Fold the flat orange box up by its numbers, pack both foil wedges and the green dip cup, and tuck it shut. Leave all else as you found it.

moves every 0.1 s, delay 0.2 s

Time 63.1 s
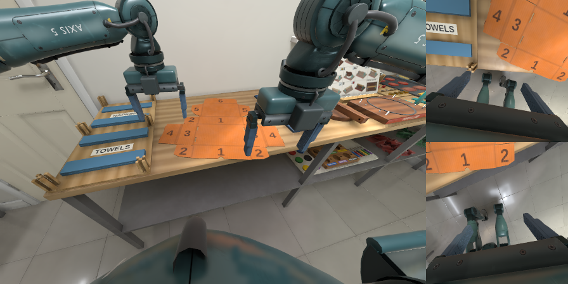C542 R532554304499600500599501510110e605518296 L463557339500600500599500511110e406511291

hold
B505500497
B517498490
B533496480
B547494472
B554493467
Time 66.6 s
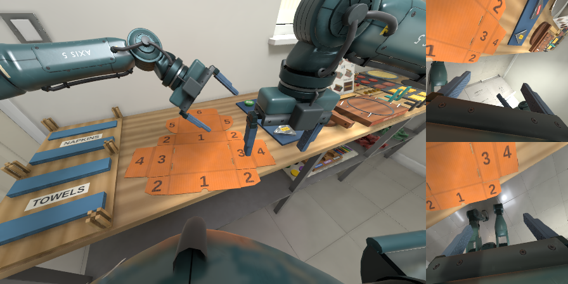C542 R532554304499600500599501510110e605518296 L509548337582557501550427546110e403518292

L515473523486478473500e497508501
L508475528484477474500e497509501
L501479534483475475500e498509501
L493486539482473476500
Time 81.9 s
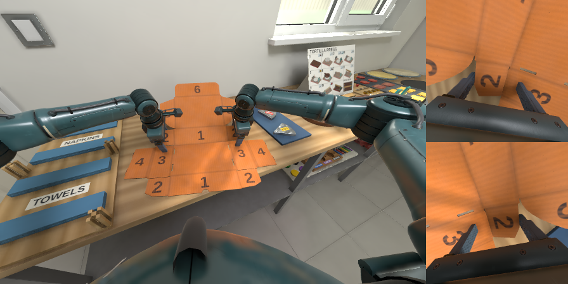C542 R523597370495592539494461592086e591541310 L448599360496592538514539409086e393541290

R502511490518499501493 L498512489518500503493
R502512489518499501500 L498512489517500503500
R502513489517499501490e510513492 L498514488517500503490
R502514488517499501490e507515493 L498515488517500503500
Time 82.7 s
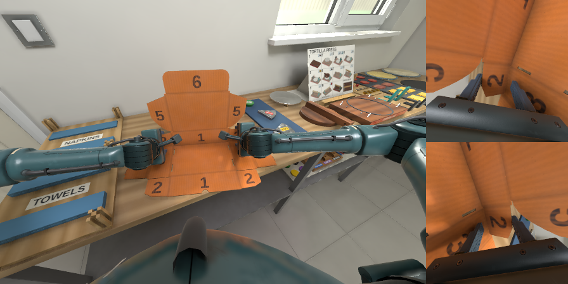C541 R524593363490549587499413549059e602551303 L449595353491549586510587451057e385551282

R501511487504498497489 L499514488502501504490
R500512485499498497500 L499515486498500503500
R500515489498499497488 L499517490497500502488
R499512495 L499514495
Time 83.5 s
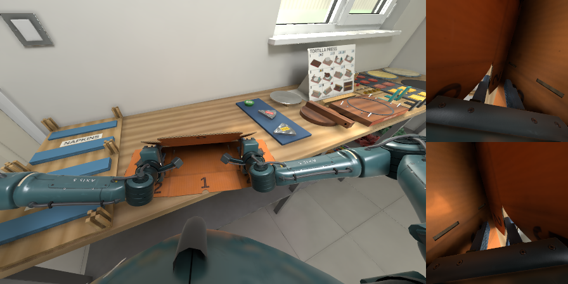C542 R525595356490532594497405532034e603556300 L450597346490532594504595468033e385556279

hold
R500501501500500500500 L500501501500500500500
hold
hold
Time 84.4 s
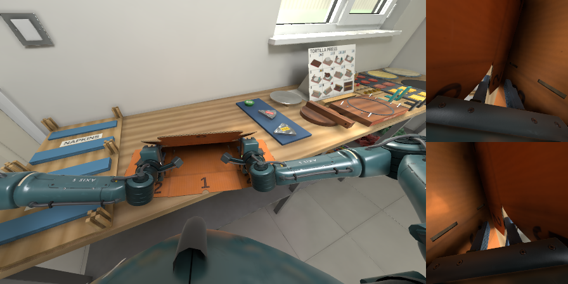C542 R525596357490536593497407536037e603555300 L450597347490536593506593464035e385555279

R499513516468501496521 L497514515468500497523
R499516516468501496500 L498516515468500497500
R500518515470501496518 L498518514470500497518
R500518515473501497500e481489513 L497519514473500497500
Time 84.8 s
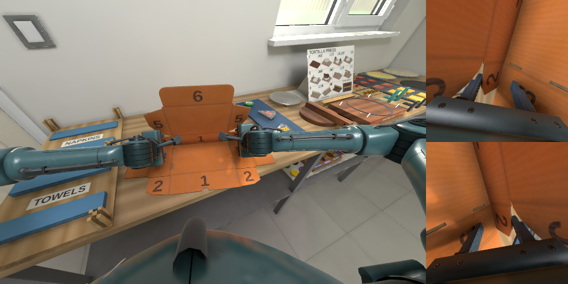C541 R524595363492570571494429570065e600545305 L449597353492570571510571431065e386545283

R500520514476501497517e480491513 L498520513475499497518
R501520512480501497500e480499511 L498520512480499498500e515497514
R501519509484501497500e483504509 L498520508484500498500
R501517506491501498500e490503505 L499517505491500500500
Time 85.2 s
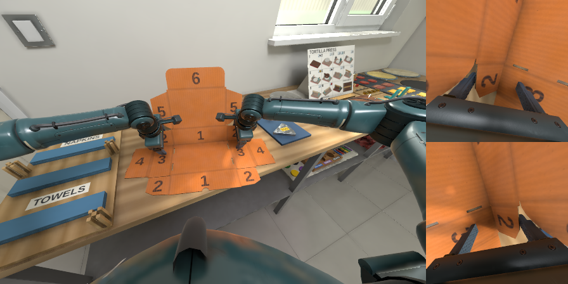C542 R524596368495591541492459591090e592539310 L448598358496591541513541410090e392540289

Re496504502 L499515504
hold
hold
R502495500502501500509 L499496499502499500509
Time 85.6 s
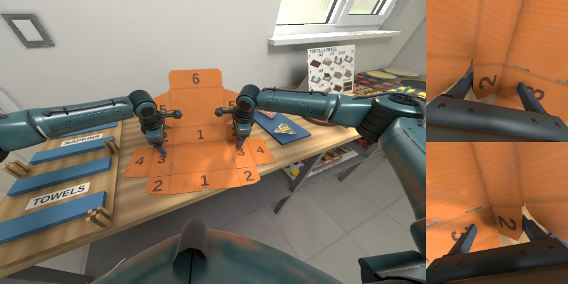C542 R523597368496595532492468594091e589540312 L448600359497595532513532406091e395540291

R501479495501504501469 L501480492
R491471480496521504500 L510475472499501500494
R480474465490539508500e486486506 L520477452495502500500
R474486465486548509500 L526489445492502500500
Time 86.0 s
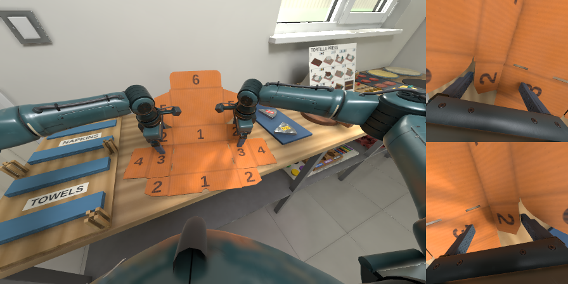C542 R522590364497596529504471596100e589536310 L450593352497595531513531406097e393536288

R474494472486551509500 L528496446491501500500
R475502479489552507500 L531502448489501499500e509497507
R475508484491553505500 L534508450487501499500e516498512
R475516488492553503500 L538517453486500499500
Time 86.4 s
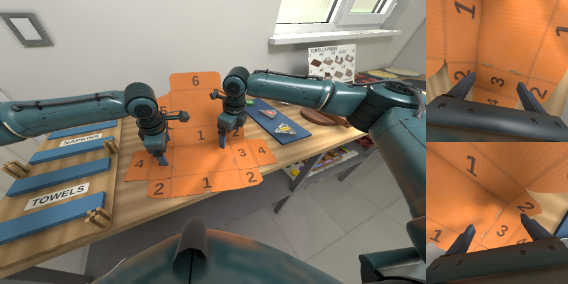C542 R511587351499599511571493571090e580536314 L462590330498598519511519402090e394535289

R477521491493550503500 L538522458487500498500
R485515495496532502500 L524515474491500499500
L509505491
hold
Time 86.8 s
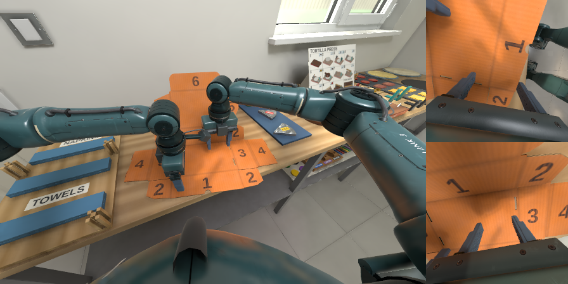C542 R503594347499600500599501513060e572540316 L475597313499600502511502401090e403538295

hold
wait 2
R500500501
hold
hold
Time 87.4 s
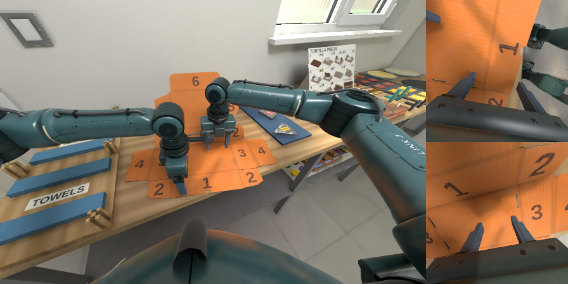C542 R502594347499600500599501512060e572540316 L476597313499600501511501401090e403538295

hold
R501514497499498500500e503503499 L500515496500499500500
R503527495499497500500 L500528493500497500500
R503527496500498500500 L500526495
R501518499 L501516499
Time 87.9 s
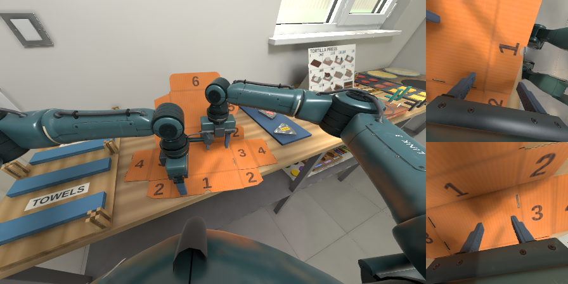C542 R503597346499600500599501514060e572542316 L476601312499600501512501401090e403541295

R500510500 L500514499
L500516499499500499485
hold
L500517499
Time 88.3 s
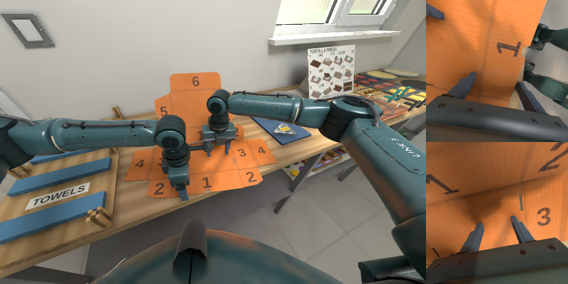C542 R503602347498600501599501515059e572543317 L476604312499600502514502401089e403542296

L500518499
L500518501
L500519501
hold
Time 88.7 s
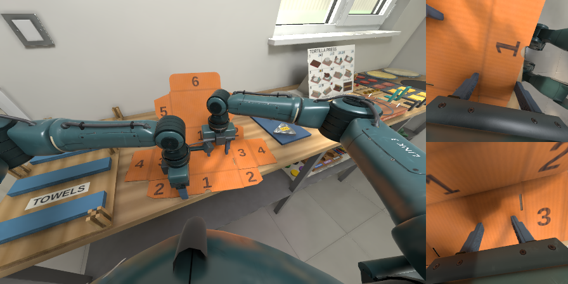C542 R503601347498600501599501515059e572543317 L476604312499600502514502401078e403542296

L500516502493499499507
L500513502487499498500
L500509503479500496500
L499507504474500496504e507511503
L499507505473500496500e511511505
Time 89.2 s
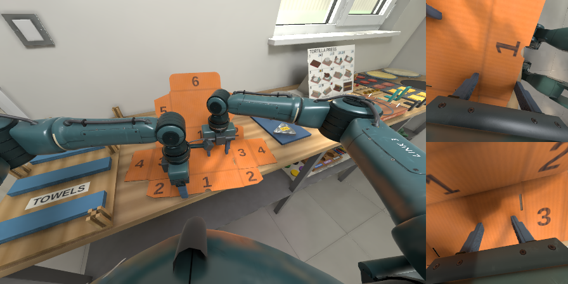C541 R503601347498600501599501515059e572543317 L476602312501600490514490401077e403543297

L499507507472500496500
L499507508473500496500
L499510507479500497500
L499517503500499500500
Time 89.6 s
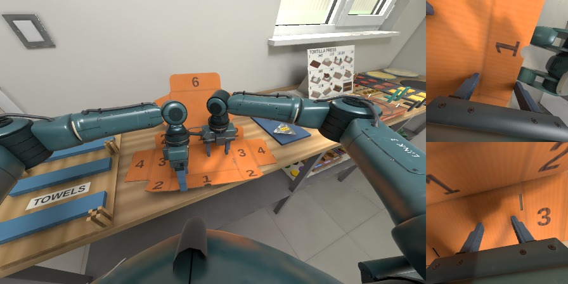C541 R503602347498600501599501515059e572544317 L476599313506590456512455411075e408546299

L500522497522499503500
L501516491534499505500
L502503485536499505490e485479493
L502497484540500507488
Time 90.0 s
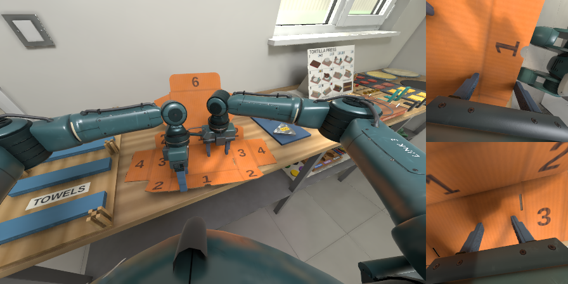C542 R503602347498600501599501515059e572544317 L476601311503598480514480403072e404543297

L501497486548500508500
L501500496539500505500
L501500509521500501500
L499496516507500500500
